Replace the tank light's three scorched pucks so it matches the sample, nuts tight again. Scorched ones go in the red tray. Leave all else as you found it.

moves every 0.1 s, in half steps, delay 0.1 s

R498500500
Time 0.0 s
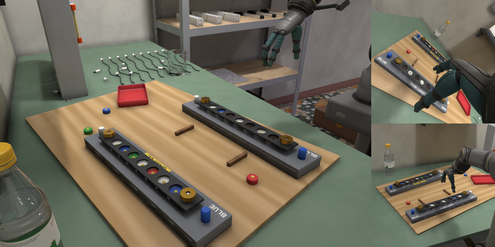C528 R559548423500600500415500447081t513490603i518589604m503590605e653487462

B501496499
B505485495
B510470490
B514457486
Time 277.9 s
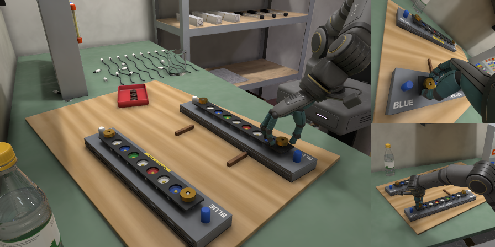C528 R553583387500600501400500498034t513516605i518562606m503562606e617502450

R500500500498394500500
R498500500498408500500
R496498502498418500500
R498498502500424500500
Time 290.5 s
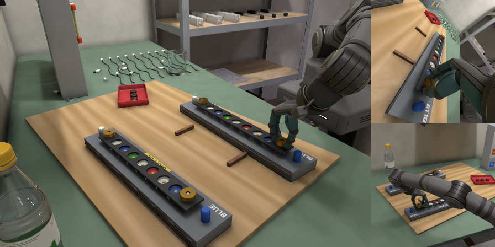C528 R553584387500600500460500592021t513521604i519555606m503554605e606528431

R500498502500496500500t502509498i499492498m500497499
R500498502500492500500t500503500i500497500m500499500
R500498502500482500500t500499500i500501500m500501500
R498498500500468500500t499499500i500501500m500502500
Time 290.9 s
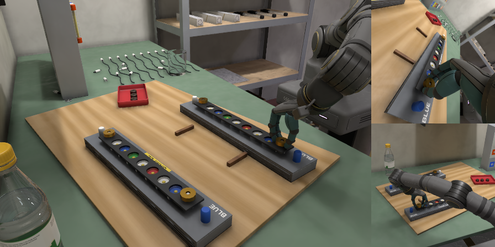C528 R553584387500600500457500590023t513520605i519556606m503555605e607528431

R498498500500434500500t500498500i500502500m500502500
R498498500500402500500t500498500i500502500m500503500
R500498500500380500500t500496500i500506500m500505500
R502498500500372500500i499505499
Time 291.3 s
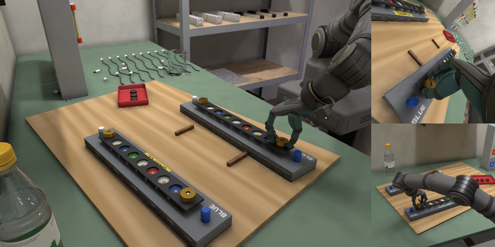C528 R552584387500600500423500564028t513518605i519558606m503558605e614518435

R502500500500370500500t500499500
R502500500498370500500
R502500500498376500500t500501500m500501500
R500500502498384500500
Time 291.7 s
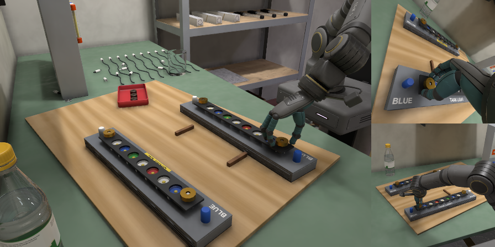C528 R553584387500600500401500488033t513516605i518562605m503561605e619502448

R500500502500396500500
R498498502498408500500
R498498500498418500500
R496498500498424500500
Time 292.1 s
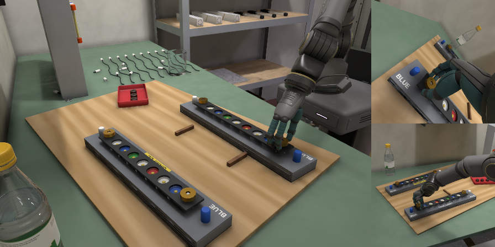C528 R554584387500600501428500430033t513516605i518562605m503562605e609495461

R496498500500428498500
R498498500500428498500
R498498500500426496500
R498498500498424496500
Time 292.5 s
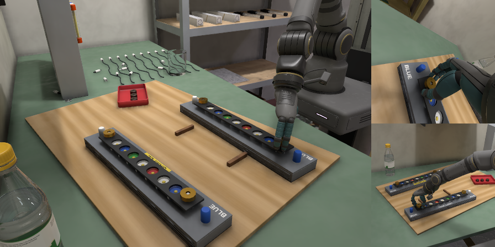C528 R554584387499600501467501406033t513516605i518562605m503562605e594496470

R498496500498416496500
R498496502498406496500
R498496502500390498500
R496498502500378498500
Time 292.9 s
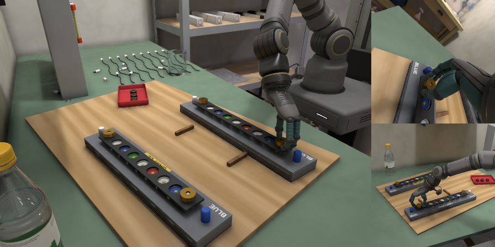C528 R554584387499600500521500402033t513517605i518562605m503562605e577504477

R498500502500372498500
R498502502500370498500
R500502504500372498500
R498500504500378500500
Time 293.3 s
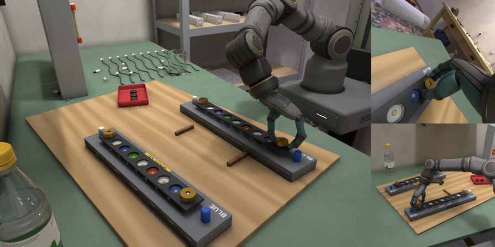C528 R553584387500600500585500447033t513517605i518562605m503562605e565522470

R500500504502416500500
R502498502502458500500
hold
hold
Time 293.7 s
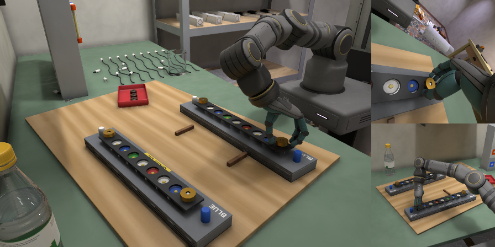C528 R553584388501600500600499491033t513517605i518562605m503562605e568535453

hold
R500500500500504500500t500503500i500498500m500498500
R500500500500508500500t500506500i500495500m500495500
R500498502500518500500
R500498502500530500500t499500500i500495500m500495500
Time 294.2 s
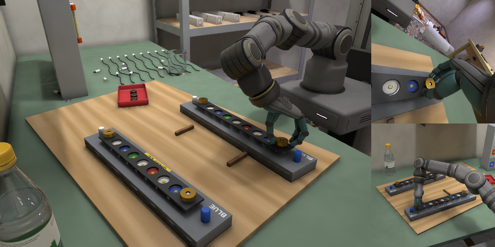C528 R553584387501600500599499489029t513519605i518560605m503560605e568535453

R500498500500554500500t500499500i500495500m500495500
R500498500500580500500i500495500m500495500
R500498502500602500500i500499500m500495500e490422601
R500498502498616500500t501506499i500498499m500500499
